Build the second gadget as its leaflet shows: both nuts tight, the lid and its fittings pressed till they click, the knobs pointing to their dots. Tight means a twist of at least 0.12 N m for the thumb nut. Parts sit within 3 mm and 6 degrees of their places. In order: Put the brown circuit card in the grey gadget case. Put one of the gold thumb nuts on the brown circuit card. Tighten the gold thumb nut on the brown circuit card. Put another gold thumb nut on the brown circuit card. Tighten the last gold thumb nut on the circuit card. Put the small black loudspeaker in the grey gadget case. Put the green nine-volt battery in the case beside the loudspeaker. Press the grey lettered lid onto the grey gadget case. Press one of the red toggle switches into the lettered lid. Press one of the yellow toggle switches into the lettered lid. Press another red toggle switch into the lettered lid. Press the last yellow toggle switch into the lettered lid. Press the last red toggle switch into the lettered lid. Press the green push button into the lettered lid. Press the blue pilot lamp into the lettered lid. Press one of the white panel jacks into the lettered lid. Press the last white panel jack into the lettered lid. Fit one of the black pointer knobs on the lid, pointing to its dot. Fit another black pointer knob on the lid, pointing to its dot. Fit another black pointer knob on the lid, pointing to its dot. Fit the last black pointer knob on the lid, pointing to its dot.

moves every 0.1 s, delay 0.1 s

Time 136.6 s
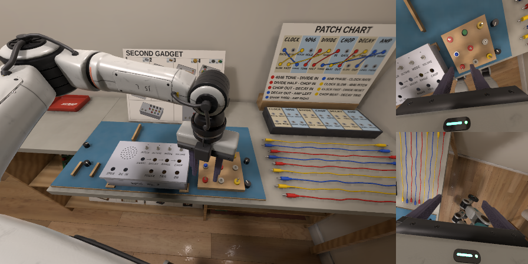C544 R609553253500600500503500400128e630519190 L505600305500600500595500468050e431527317

hold
L500499500500501500476
hold
hold
hold
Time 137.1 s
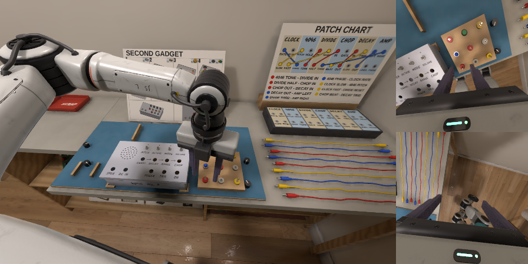C544 R609553253500600500503500400128e630519190 L505600305500600500595500467050e431527317

hold
hold
L500505500
L500513499
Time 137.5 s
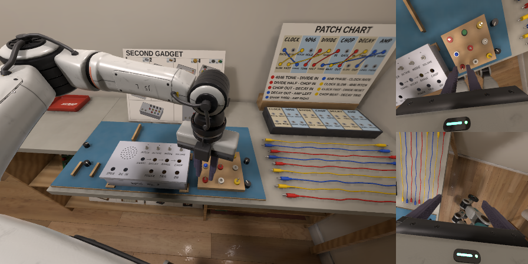C544 R609553253500600500503500400128e630519190 L505601305500600500595500468026e431527317

L501516498
L501513499
L500507500
L500503500
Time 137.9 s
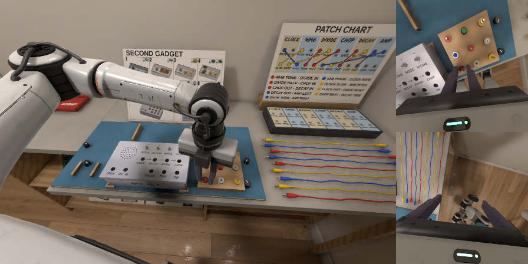C544 R609553253500600500503500400128e630519190 L505606304500600500595500468026e432529318

hold
hold
hold
L500500500500500500474
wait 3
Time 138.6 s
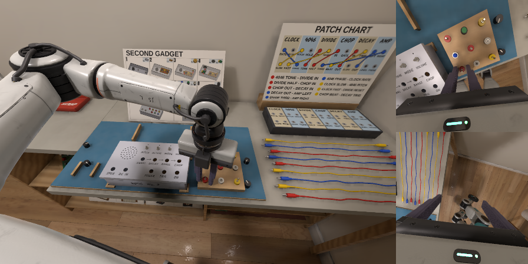C544 R609553253500600500503500400128e630519190 L505606304500600500595500468018e432530318

hold
hold
L500495500
L500487500
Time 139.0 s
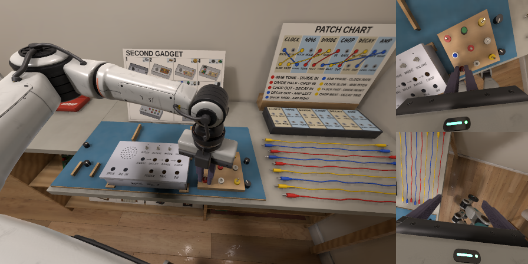C544 R609553253500600500503500400128e630519190 L505605304500600500595500468016e432530318

L498476501
L495465501e493481497
L487461503e486477494
L475463507
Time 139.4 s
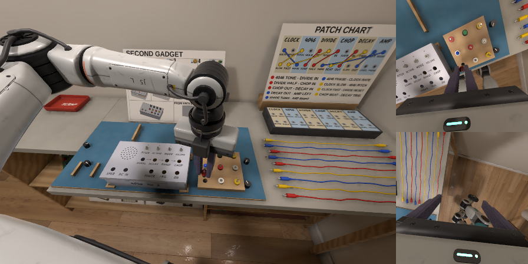C544 R609553253500600500503500400128e630520190 L503592305500600501595500468016e428522316

L462472510
L454485512
L450495513
L449499514
